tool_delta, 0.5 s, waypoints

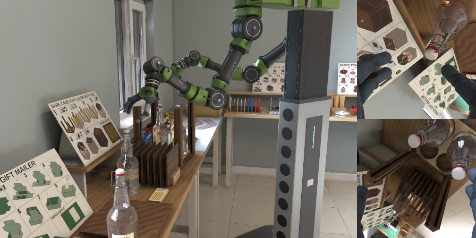R -56 244 1943, -38 90 -22, 87 43 25, 126, tips 0 -75 145, 12 74 146, -12 74 146. L -204 296 1450, -60 79 -5, 60 42 -68, 66, tips 0 42 146, 12 -41 147, -12 -41 147. Base. Camera 1414, 0 21 98, 100 1 0

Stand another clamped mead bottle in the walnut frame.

R500500500t500500500i500500500m500500500 L476507524483551548501t500500500i500500500m500500500 B500500500
